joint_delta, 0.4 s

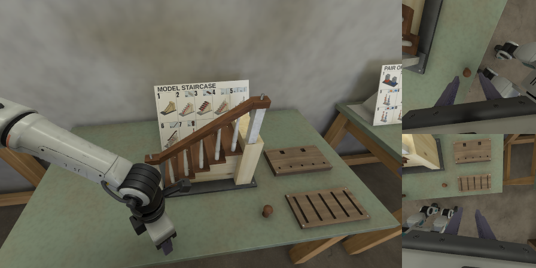R joints 117 74 -98 109 -77 105 36, 389 -380 1077, 0 0 -100, 0 -100 0, 38. L joints 96 32 -127 124 -103 58 47, 306 135 809, -4 -1 -100, -73 -69 4, 60. Torso joints 385. Base. Head 6 43. Camera 152 9 1359, 73 8 -68, 11 -99 0

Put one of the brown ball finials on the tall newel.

R499500500500499499499500 L465497500494433509548500 T501 E500501
